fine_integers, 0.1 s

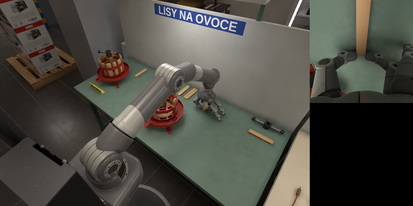R 754 -162 12, -1 0 -100, -10 -99 0, 18, tips 0 -23 158, 30 118 162, 0 19 160, -30 117 163. Base. Camera -100 -361 926, 59 41 -70, 51 -86 -7
75430,-16169,1186,-31334,1637,86,1836,0,-2308,15791,3035,11828,16244,0,1859,15994,-3034,11690,16346,0,0,0

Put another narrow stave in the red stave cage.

73774,-16063,1171,-31364,1638,-50,340,0,-2126,15690,3034,11349,16642,0,1638,15887,-3034,11190,16646,0,0,0
